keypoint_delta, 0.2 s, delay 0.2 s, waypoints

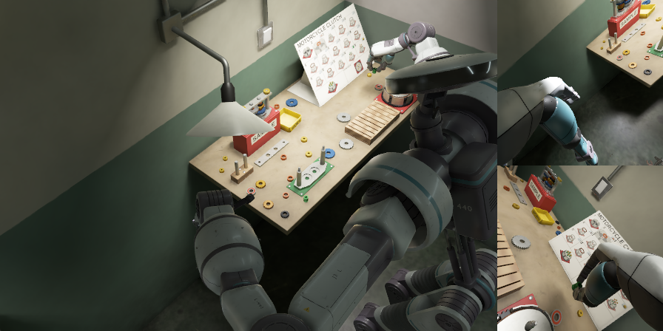R 464 1296 1750, -12 96 24, -96 -18 21, 3, tips 21 41 153, 24 74 155, 9 55 79. L -159 1193 810, 15 97 -20, 58 -25 -78, 119, tips 22 14 152, 30 -130 154, 6 -130 154. Base. Camera 1428, -5 73 68, 100 6 0

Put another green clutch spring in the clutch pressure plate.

R500501500495498501504500499t501508498i501492497m500500500 L499500501502499499502501498 B475499500
